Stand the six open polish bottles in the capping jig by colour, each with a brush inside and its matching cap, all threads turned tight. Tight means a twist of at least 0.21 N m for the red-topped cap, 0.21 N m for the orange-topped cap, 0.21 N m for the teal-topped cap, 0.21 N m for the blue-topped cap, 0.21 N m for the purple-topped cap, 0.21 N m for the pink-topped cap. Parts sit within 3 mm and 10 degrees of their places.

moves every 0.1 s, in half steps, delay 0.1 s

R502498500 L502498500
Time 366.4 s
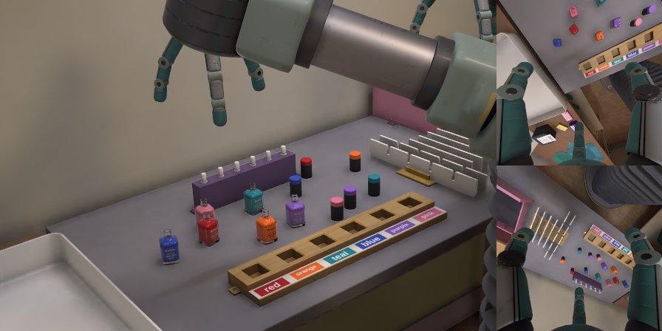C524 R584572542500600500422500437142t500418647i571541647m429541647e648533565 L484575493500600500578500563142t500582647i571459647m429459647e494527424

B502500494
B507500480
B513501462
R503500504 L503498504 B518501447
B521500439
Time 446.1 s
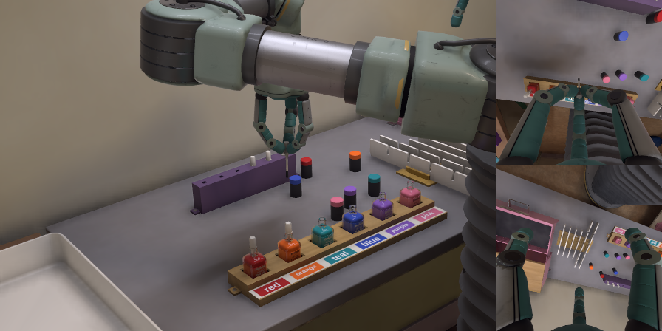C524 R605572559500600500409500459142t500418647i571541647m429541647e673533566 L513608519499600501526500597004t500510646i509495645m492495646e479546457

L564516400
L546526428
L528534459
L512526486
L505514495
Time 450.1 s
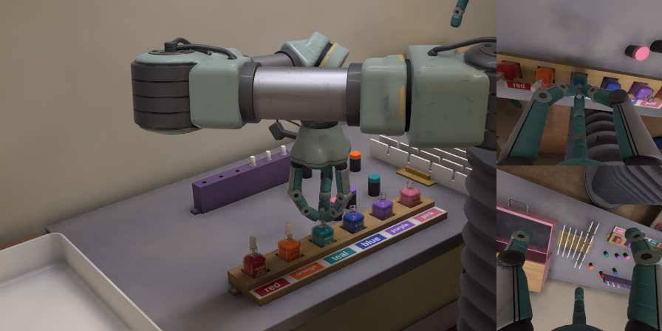C524 R605572559500600500409500459142t500418647i571541647m429541647e673533566 L522628505500600500526500597009t500513646i511494646m489494646e476559453

L501458504m496498500
L490450526t500503500i503498500m496498500
L477456552500498500500
L464468582500496500500t500502501i502499501
L456480600500496500500m499499501
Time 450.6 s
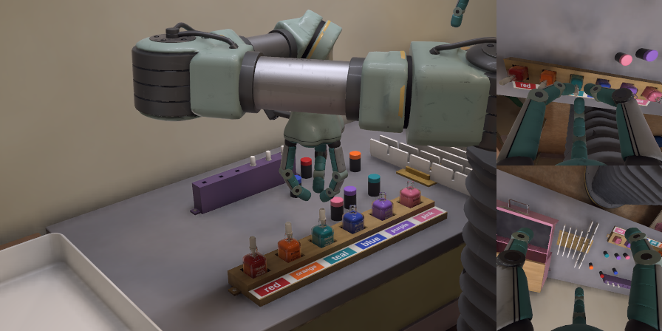C524 R605572559500600500409500459142t500418647i571541647m429541647e673533566 L520621511500600500525500597018t500517646i515491646m485492646e477555454

L453488608500496500500
L452492610500494502500
L452494610502494502500
L451496608502494502500
L451500608
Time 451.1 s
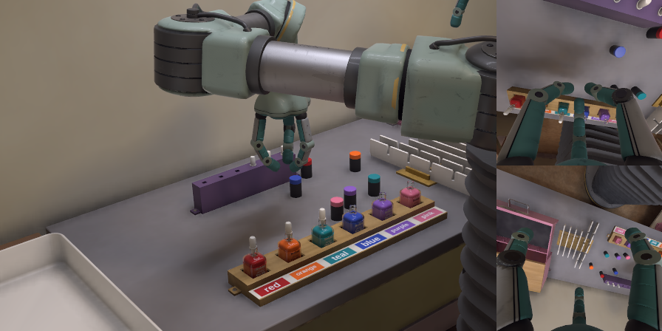C524 R605572559500600500409500459142t500418647i571541647m429541647e673533566 L507619538500600499521500598021t500518647i516491647m484491647e483553472

L454502610502496500500
L453508608502496502500
L454512602502494502500
L465516578
L477518552
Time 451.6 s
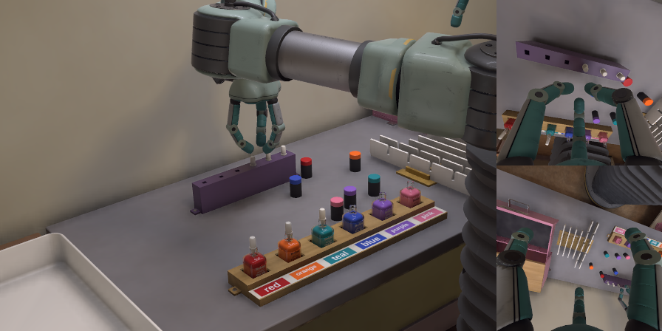C524 R605572560500600500409500459142t500418647i571541647m429541647e673533566 L497621562501600500518500598021t500518647i516491647m484491647e494555491

L489512524
hold
hold
hold
L502498498
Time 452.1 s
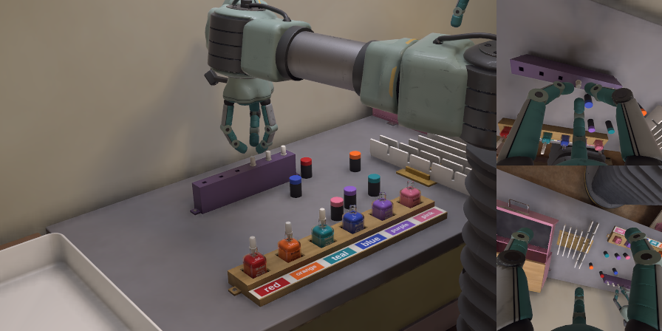C524 R605572559500600500409500459142t500418647i571541647m429541647e673533566 L495623565500600500517500598021t500518647i516491647m484491647e497556494

hold
hold
hold
L501508496
L501520496
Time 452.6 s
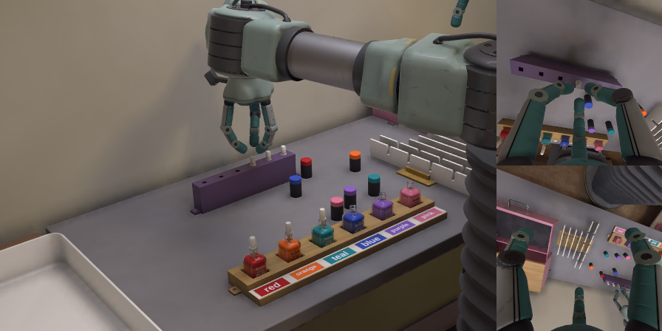C524 R606572559500600500409500459142t500418647i571541647m429541647e673533566 L495623565500600500517500598021t500518647i516491647m484491647e497556494

L501528496
L502528498
L502522498
L502514498
L502504498
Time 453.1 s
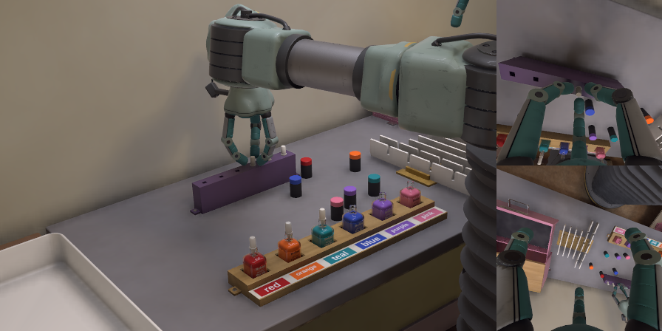C524 R605572559500600500409500459142t500418647i571541647m429541647e673533566 L495630565500600500517500598021t500518647i516491647m484491647e497560494

hold
hold
hold
hold
hold
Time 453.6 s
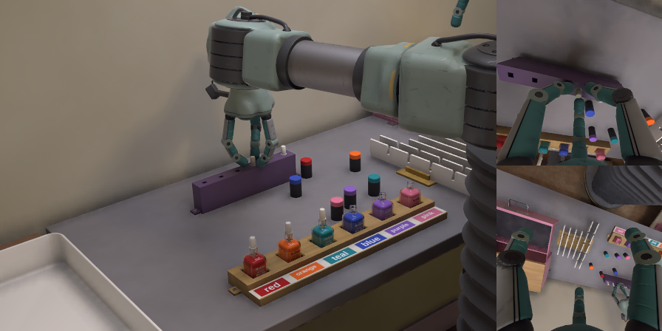C524 R605572559500600500409500459142t500418647i571541647m429541647e673533566 L495630565500600500517500598021t500518647i516491647m484491647e497560494

L501498496
hold
hold
L501496496
hold
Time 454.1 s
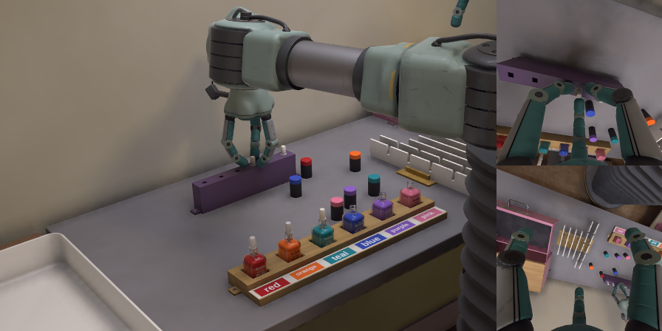C524 R605572559500600500409500459142t500418647i571541647m429541647e673533566 L495630565500600500517500598021t500518647i516491647m484491647e497560494

hold
L502498498t500495500i496502500m504503500
L502500498i495503500m505503500
Lt500494500i495503500m505503500
Lt500496499i495503498m505503498
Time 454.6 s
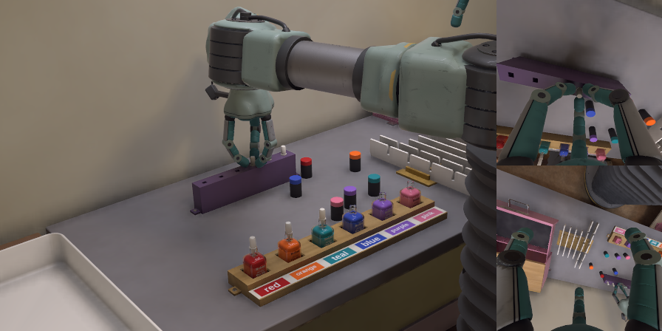C524 R605572559500600500409500459142t500418647i571541647m429541647e673533566 L495630565500600500517500598011t500513647i512493647m488493647e497560494

Lt500489495i487507493m513508493
Lt500499500i499501500m501501500
L502496498
L502492498t500497499i496502498m504502498
L502474498t500493496i491505494m509505494
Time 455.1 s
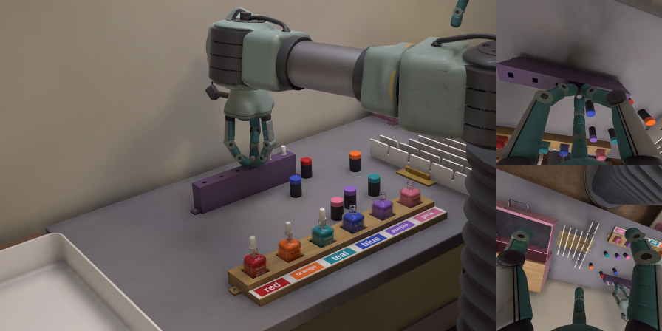C524 R605572559500600500409500459142t500418647i571541647m429541647e673533566 L495630565500600500517500598008t500512647i510494647m490494647e497560494

L502448498t500495497i493504496m507504496
L502418498t500496498i495503498m505502498
L505400493t500495498i494504497m506503497
L515406480t500494497i492505496m508504496
L531426461
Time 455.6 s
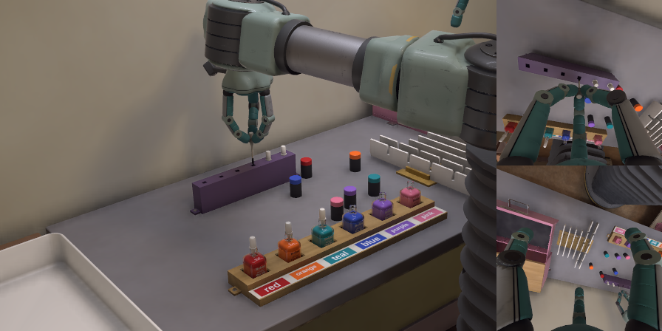C524 R605572559500600500409500459142t500418647i571541647m429541647e673533566 L496614564500600501517499598005t500511646i509495646m491495646e496550492

L553454436t500495497i493504496m507504496
L568472413t500495498m506504497
L580484399i494503497
L581490395i493503496
L584494397i494503496
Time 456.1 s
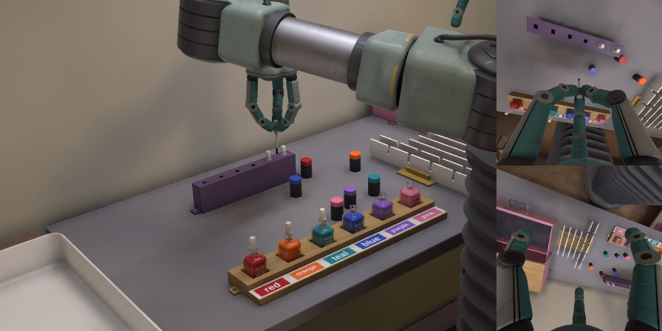C524 R605572559500600500409500459142t500418647i571541647m429541647e673533566 L510607546500600501517499598005t500511646i509495646m491495646e487546478

L584498397498500498500t500496498i495503497m505503497
L584500397i496503498m505502497
L584504397
L580510401
L575518408i494503497m505503497
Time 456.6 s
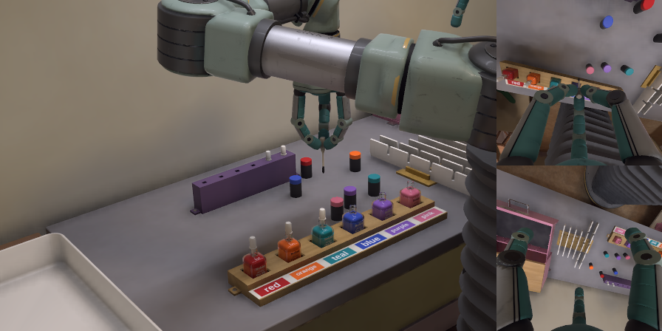C524 R605572559500600500409500459142t500418647i571541647m429541647e673533566 L529608523500600500517500598006t500511646i510495646m491495646e483547470

L555528433
L531534461m505504497
L512526486
L503514495t500495498
hold
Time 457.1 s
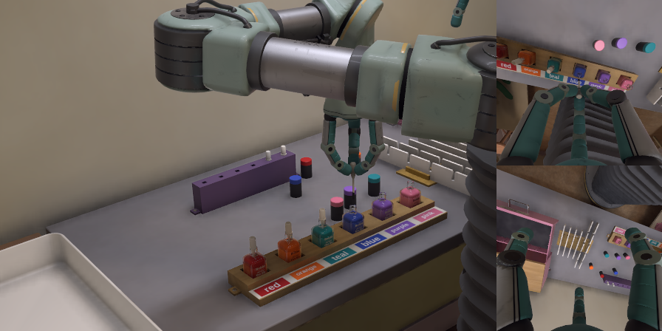C524 R605572559500600500409500459142t500418647i571541647m429541647e673533566 L536614514500600500517500599006t500511646i510494646m491495646e482551469

L502500498
hold
hold
Lt500496498i495503497m505502498
Lt500497498
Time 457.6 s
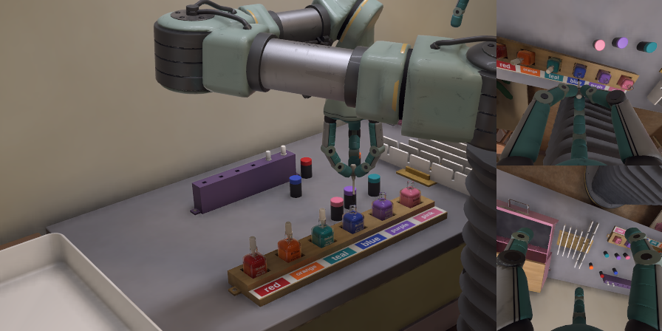C524 R605572559500600500409500459142t500418647i571541647m429541647e673533566 L536614514500600500517500598006t500511646i510494646m491495646e482552469

Lm504502498
hold
Lt500495498i494504497m506504497
Lt500493497i492505495m508505495
L502502502
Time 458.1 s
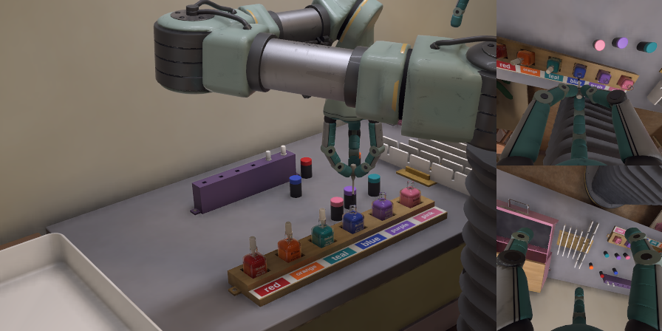C524 R605572559500600500409500459142t500418647i571541647m429541647e673533566 L536614514500600500517500598005t500511646i509495646m491495646e482552469

L503506504t500494497
L503520504i492504496m507504496
L500532502
L500540500
L500542498
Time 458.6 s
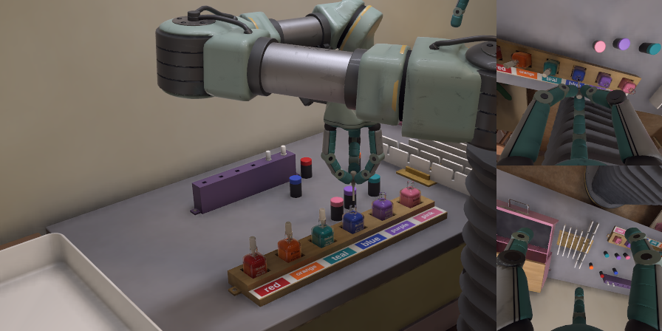C524 R605572559500600500409500459142t500418647i571541647m429541647e673533566 L536620515500600500517500598005t500511646i509495646m491495646e482555470

L502542498
L501540496
L502530498
L502518498
hold
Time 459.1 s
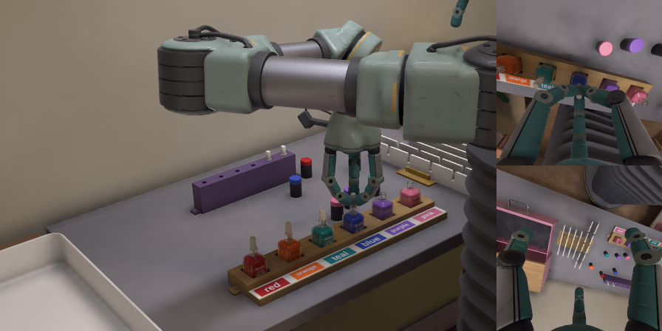C524 R605572559500600500409500459142t500418647i571541647m429541647e673533566 L536628514500600500517500598005t500511646i509495646m491495646e482560470

hold
hold
Lt500495498i494504497m506503497
L502496498t500498499i497502499m503501499
Lt500501500i501500500m499500500
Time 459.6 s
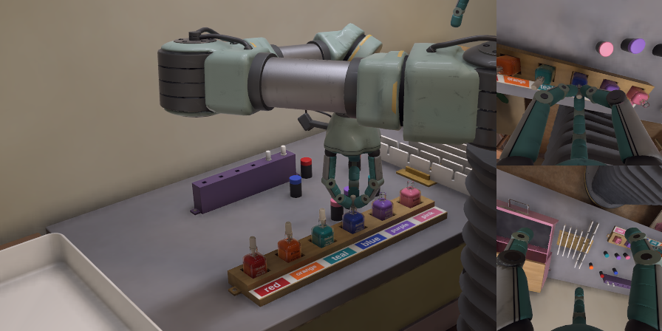C524 R605572559500600500409500459142t500418647i571541647m429541647e673533566 L536629514500600500517500598006t500511646i510494646m491495646e482560470

L500492498t500502500i501499500m498499500
L500476500t500503500i502498500m497499500
L499458504t500504500i503498500m497498500
L487452524t500505500i504498500m496497500
L473458549i504498500m496498500
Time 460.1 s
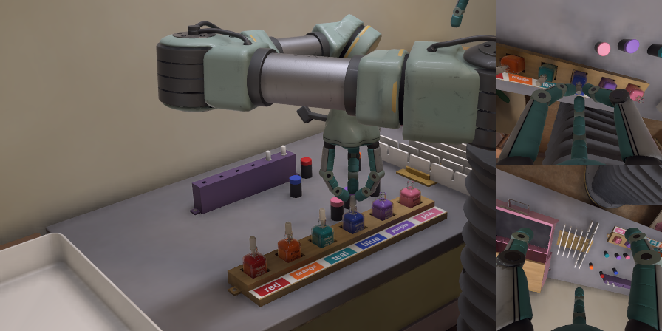C524 R605572559500600500409500459142t500418647i571541647m429541647e673533566 L535623516500600500517500598015t500516646i513492646m487492646e482557470

L457470575
L447480591t500501500
L442488600
L440492602m500499500
L440494602
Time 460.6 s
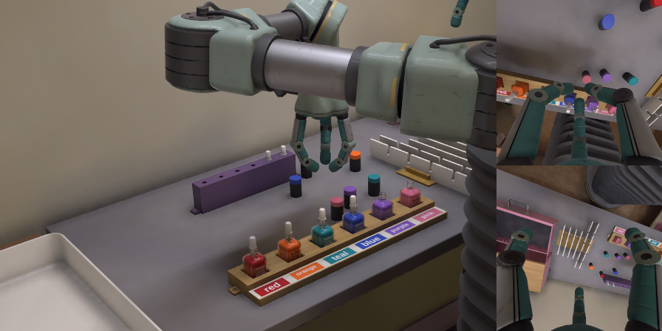C524 R605572559500600500409500459142t500418647i571541647m429541647e673533566 L523619536501600499517501598020t500518646i516491646m484491646e485553477

L440496602
L440500602
L440502602
L440508600
L445512593
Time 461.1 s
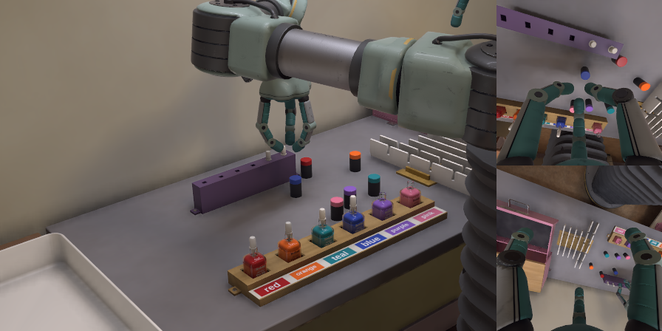C524 R605572559500600500409500459142t500418647i571541647m429541647e673533566 L509619559501600499517501598020t500518646i516491646m484491646e494553491

L458518571
L473518547
L487512522
hold
hold
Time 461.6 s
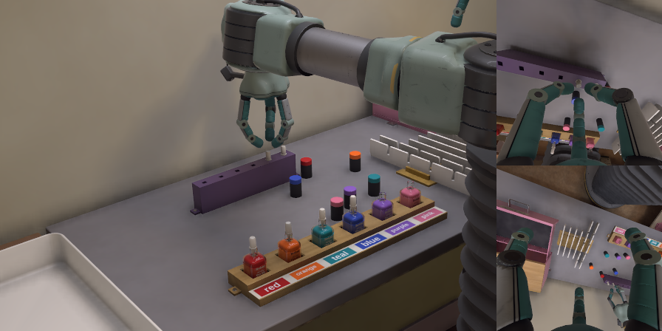C524 R606572559500600500409500459142t500418647i571541647m429541647e673533566 L503623570501600499517500598020t500518646i516491646m484491646e502556500

hold
hold
L499510496
L499520496
L499530496
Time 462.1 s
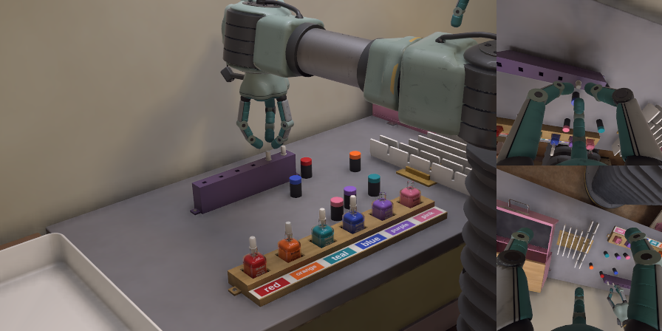C524 R606572559500600500409500459142t500418647i571541647m429541647e673533566 L502625570500600500517500598020t500518646i516491646m484491646e502557500

L502526498
L502522498
L502514498
hold
hold
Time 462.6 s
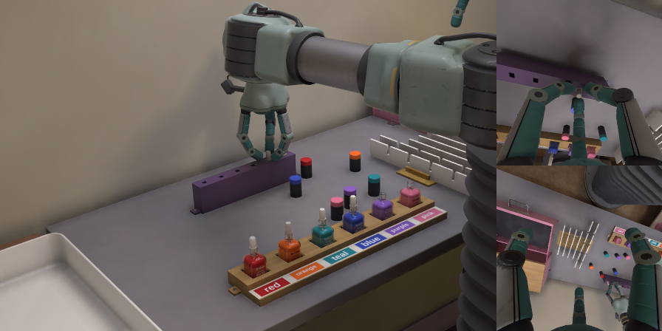C524 R606572559500600500409500459142t500418647i571541647m429541647e673533566 L502630570500600500517500598020t500518646i516491646m484491646e502560500

hold
L505498493t500496500i497502500m503502500
L507500493t500495500i496502500
L505500493t500495500i496502500m503502500
Lt500496500i496502500m504502500
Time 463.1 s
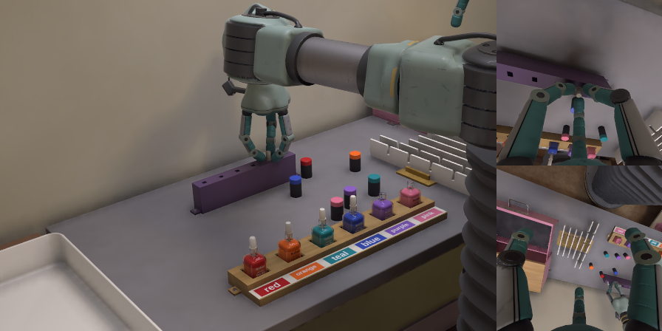C524 R606572559500600500409500459142t500418647i571541647m429541647e673533566 L503630570500600500517500598013t500514646i513493646m487492646e502560499

Lt500499500i499501500m501501500
Lt500490495i488507493m512507493
Lt500483490i479512485m520512486
L502492498i481512487m517510488
L504472497t500489494i487509491m510506494
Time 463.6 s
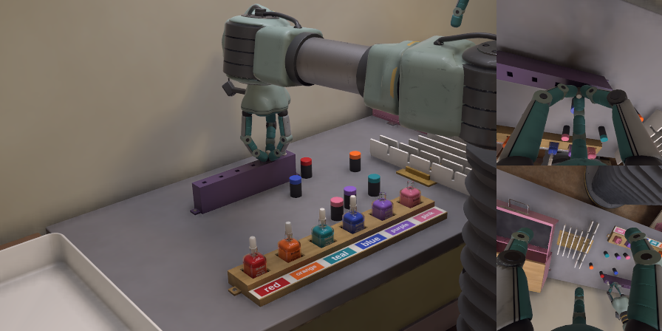C524 R605572560500600500409500459142t500418647i571541647m429541647e673533566 L503630570500600500517500598004t500510645i509494645m493496644e502560499

L503448495
L501418496
L503400493i487510491
L516404484
L533426465
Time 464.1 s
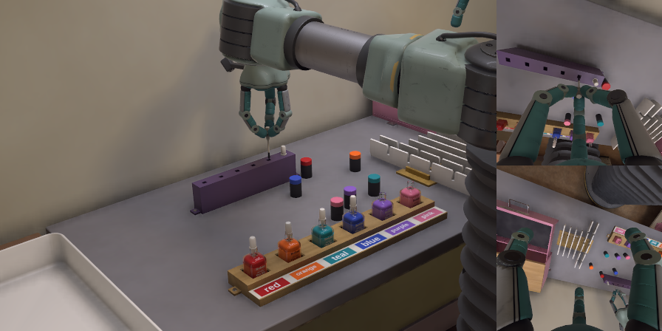C524 R606572559500600500409500459142t500418647i571541647m429541647e673533566 L504614569500600500517500598004t500510645i509494645m493496644e501550498

L560454441
L577472422
L589484408t500488494i487511491m511506493
L593490405t500487493i485512489m514507491
L595496405t500485491i483513487m515509489
